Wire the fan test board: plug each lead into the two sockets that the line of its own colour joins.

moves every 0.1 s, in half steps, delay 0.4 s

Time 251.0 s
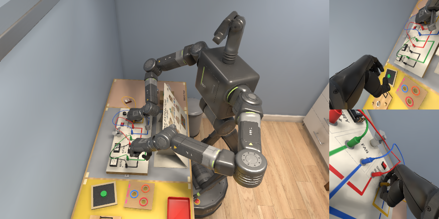C545 R460771497493589544400494496001t516535605i518557608m506545562r490543556l478541551e489707553 L479716394485598487586507450009t518470606i518436608m506456574r490460566l479461559e573659348

R501522506
R502524508
hold
R502524508
hold
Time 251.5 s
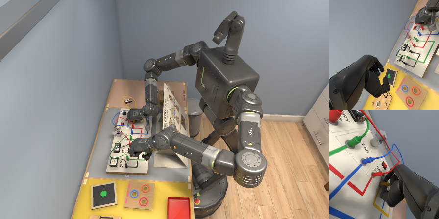C545 R460771497493589545400494496001t515535605i518557608m506546562r490543556l478541551e489708553 L480716394485598487586507450009t518470606i518436608m506456574r490460566l479461559e573659348

hold
R500492504t505520488i505480485m500500502r500500501
R501486506t503507497i502494494m500497504r500498503l500499501
R501488506t501490500i499511498m500497508r500498505l501498506
R501486506498500501500t500486500i498517499m500499507r500498508l501498507
R498470508493502500500t499483501i497519500m500500508r500499508l500499506
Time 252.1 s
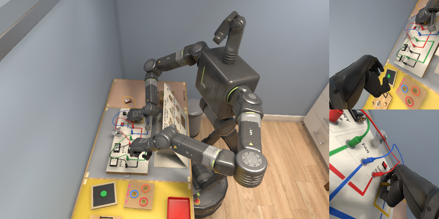C545 R460771497493589544400494496001t515535605i518557609m506546562r490543556l478541551e489708553 L480716394485598486586507450009t518470606i518436608m506456574r490460566l479461559e573659348

R492456514486502497500t499489501i498511500m500501509r500500505
R488446515482504497500t499496501i499503500m500501509r500500502l500500502
R488442512482504497500i500499500m500501504
R490436511482504497500t500501500m500500499e497464537
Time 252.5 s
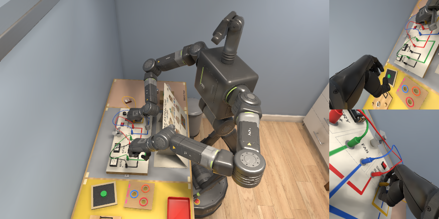C545 R461769497494590544400495496015t517526606i517569608m506543568r490540563l479539557e489706555 L479716394485598487586507450009t518470606i518436608m506456574r490460566l479461559e573659348

R492432510482502497500
R494430509482502497500
R494430509485504498500
R495430508486504497500
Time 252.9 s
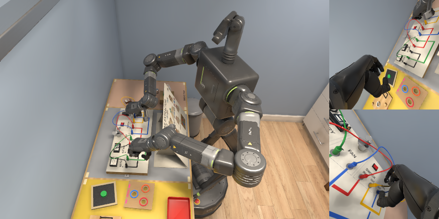C545 R458758499497594533400497499026t516519607i516575608m506544577r490540566l479539560e489700563 L479716394485598486586506450009t518470606i518436608m506456574r490460566l479461559e573659348

R495430508487504498500
R495432508487502498500
R497434507487502498500e499466522
R497434507490502499500
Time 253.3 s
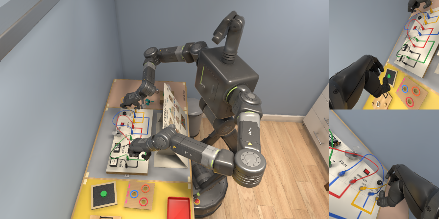C545 R457743500499598521400499502025t516519607i516575607m506543575r490540566l479539560e489694570 L479716394485598486586506450009t518470606i518436608m506456574r490460566l479461559e573659348

R499438506492502498500
R500440504493502500500
R499444503493502500500
R499450503494502499500
